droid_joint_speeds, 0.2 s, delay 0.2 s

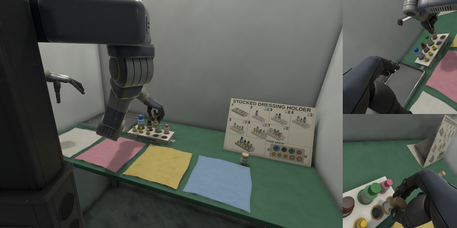R joints -39 37 43 83 -62 -95 65, 515 -247 143, 1 -2 -100, 18 -98 2, 17, tips 15 30 124, 24 61 125, 6 63 125, -10 40 63, -21 39 57. L joints 22 28 -1 117 54 -111 -37, 432 174 289, 16 -21 -97, -60 76 -26, 96, tips 15 12 123, 21 -106 124, 4 -106 125, -13 -107 122, -28 -104 102. Torso joints 639. Base. Camera -436 -315 541, 93 -2 -36, -1 -100 3

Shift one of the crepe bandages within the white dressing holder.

[-0.05, -0.08, 0.09, -0.14, 0.04, 0.15, 0.16, 0.84, 0.000, 0.000, 0.000, 0.000, 0.000, 0.000, 0.000, 0.000, 0.000, 0.000, 0.000, 0.000, 0.000, 0.000, 0.000, 0.00, 0.01, 0.00, 0.00, 0.00, -0.01, 0.01, 0.00, 0.000, 0.000, 0.000, 0.000, 0.000, 0.000, 0.000, 0.000, 0.000, 0.000, 0.000, 0.000, 0.000, 0.000, 0.000, -0.003, 0.000, 0.000, 0.00]
